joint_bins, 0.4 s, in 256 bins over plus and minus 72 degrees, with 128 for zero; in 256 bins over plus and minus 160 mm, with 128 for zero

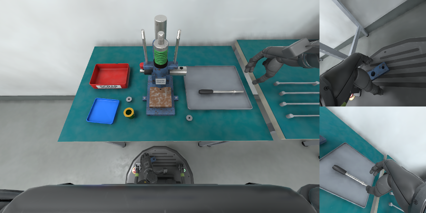R joints 63 84 -32 129 74 -80 43, 441 -345 898, 0 0 -100, 100 1 0, 40, tips 15 19 125, 24 74 126, 6 75 125, -10 40 66, -21 39 60. L joints -7 2 -51 53 -71 -52 125, 141 80 264, 0 0 -100, -92 -40 0, 94, tips 15 7 124, 21 -101 126, 4 -103 126, -12 -103 122, -28 -102 103. Torso joints 149. Base. Head 0 52. Camera 169 -2 1202, 43 0 -90, 0 -100 0

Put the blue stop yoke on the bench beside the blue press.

128 128 128 128 128 128 128 107 128 128 128 128 128 128 128 128 128 128 128 128 128 128 128 128 128 128 128 128 128 128 161 128 118 128 128 138 128 128 139 128 128 141 128 129 142 132 128 128 128 128 128 128
